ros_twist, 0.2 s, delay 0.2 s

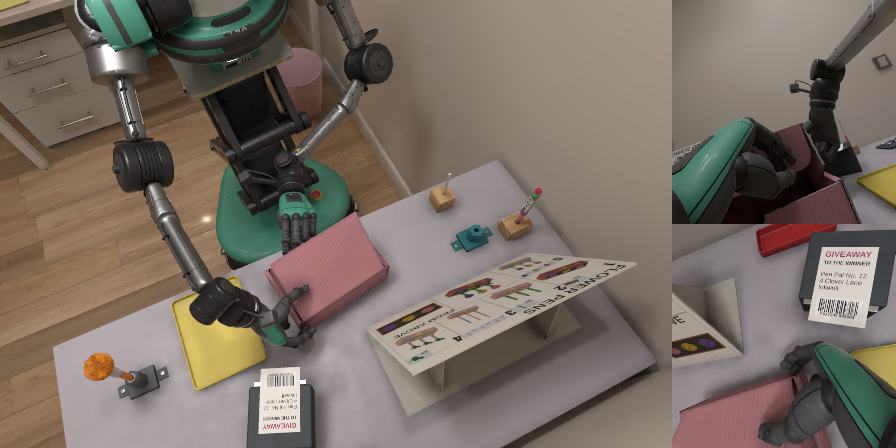R 652 -156 90, -20 81 -55, 64 -32 -70, 76, tips 17 1 124, 23 92 126, 6 92 126, -10 40 66, -22 39 59. L 534 -126 111, 75 -45 -49, -54 0 -84, 2, tips 15 -38 125, 24 -56 126, 6 -54 125, -10 -40 66, -22 -39 59. Camera 924 -205 950, -42 21 -88, 51 86 -4

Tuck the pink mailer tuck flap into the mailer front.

right_twist: {linear: {x: -0.002, y: -0.003, z: -0.013}, angular: {x: -0.02, y: -0.39, z: -0.01}}
right_gripper: {position: 0.073}
right_thumb: {thumb_x: -0.010, thumb_y: -0.008, thumb_z: -0.001}
right_index: {index_x: 0.000, index_y: 0.007, index_z: -0.002}
right_middle: {middle_x: 0.001, middle_y: 0.008, middle_z: -0.002}
right_ring: {ring_x: 0.000, ring_y: 0.000, ring_z: 0.000}
right_little: {little_x: 0.000, little_y: 0.000, little_z: 0.000}
left_twist: {linear: {x: -0.043, y: 0.002, z: -0.028}, angular: {x: 0.00, y: 0.41, z: 0.01}}
left_gripper: {position: 0.000}
left_thumb: {thumb_x: 0.003, thumb_y: -0.045, thumb_z: -0.014}
left_index: {index_x: -0.007, index_y: 0.020, index_z: -0.007}
left_middle: {middle_x: -0.001, middle_y: 0.020, middle_z: -0.009}
left_ring: {ring_x: 0.000, ring_y: 0.000, ring_z: -0.011}
left_little: {little_x: 0.000, little_y: 0.000, little_z: -0.010}
